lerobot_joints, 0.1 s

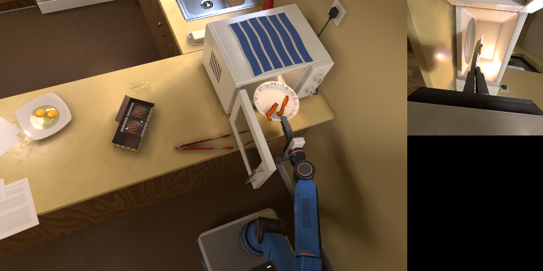R joints 28 -39 132 73 17 15, 681 -201 137, 97 -20 -14, 14 -3 99, 4. Camera 225 477 1367, 37 -22 -90, -35 -93 9
{"j1.pos": 27.9, "j2.pos": -39.0, "j3.pos": 132.5, "j4.pos": 73.3, "j5.pos": 17.0, "j6.pos": 15.3, "grip.pos": 3}

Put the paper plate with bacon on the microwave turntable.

{"j1.pos": 24.4, "j2.pos": -33.5, "j3.pos": 132.0, "j4.pos": 91.4, "j5.pos": 16.2, "j6.pos": -3.5, "grip.pos": 0}
